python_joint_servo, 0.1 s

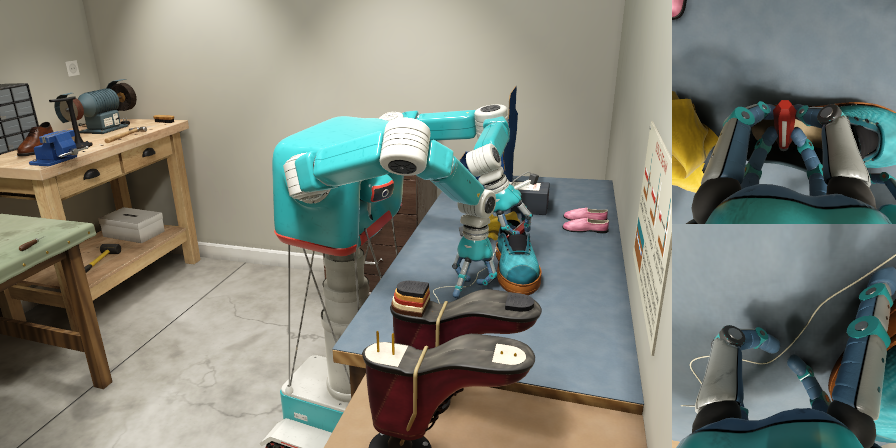R joints 113 42 -118 105 108 -51 83, 439 -140 -1, -1 -1 -100, 98 -19 0, 16, tips 0 -15 111, 95 0 110, 0 15 111, -94 0 110. L joints 99 28 -81 94 -110 92 65, 512 41 87, 44 18 -88, 85 -41 34, 24, tips 0 19 123, 18 0 124, 0 -18 122, -19 0 122. Torso joints 321. Base. Camera 759 -1400 668, -45 81 -36, 88 46 -6
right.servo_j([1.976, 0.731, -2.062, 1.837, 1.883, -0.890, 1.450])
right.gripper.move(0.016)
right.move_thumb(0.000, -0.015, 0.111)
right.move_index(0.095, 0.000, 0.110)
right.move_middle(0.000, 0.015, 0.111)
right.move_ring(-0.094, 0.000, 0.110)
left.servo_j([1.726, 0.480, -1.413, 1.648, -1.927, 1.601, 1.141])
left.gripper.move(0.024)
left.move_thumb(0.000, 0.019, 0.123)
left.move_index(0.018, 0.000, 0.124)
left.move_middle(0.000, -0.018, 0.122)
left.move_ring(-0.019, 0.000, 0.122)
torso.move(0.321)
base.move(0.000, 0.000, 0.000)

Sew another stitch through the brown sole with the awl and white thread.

right.servo_j([1.967, 0.729, -2.061, 1.829, 1.889, -0.892, 1.441])
right.gripper.move(0.008)
right.move_thumb(0.000, -0.011, 0.112)
right.move_index(0.097, 0.000, 0.108)
right.move_middle(0.000, 0.011, 0.111)
right.move_ring(-0.096, 0.000, 0.108)
left.servo_j([1.725, 0.477, -1.416, 1.647, -1.929, 1.599, 1.142])
left.gripper.move(0.009)
left.move_thumb(0.000, 0.015, 0.121)
left.move_index(0.014, 0.000, 0.123)
left.move_middle(0.000, 0.012, 0.101)
left.move_ring(0.011, 0.000, 0.102)
